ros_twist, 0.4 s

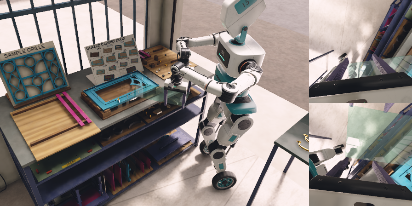R 417 66 128, 0 3 -100, 90 -43 -2, 95. L 497 237 134, -2 -2 -100, 90 -43 -1, 95. Base. Camera 832 1460 1123, -14 -78 -61, -99 14 4

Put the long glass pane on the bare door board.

right_twist: {linear: {x: 0.000, y: 0.002, z: 0.002}, angular: {x: 0.00, y: 0.00, z: 0.00}}
right_gripper: {position: 0.095}
left_twist: {linear: {x: -0.001, y: 0.001, z: 0.000}, angular: {x: 0.00, y: 0.00, z: 0.00}}
left_gripper: {position: 0.095}
cmd_vel: {linear: {x: 0.000, y: 0.000}, angular: {z: 0.579}}
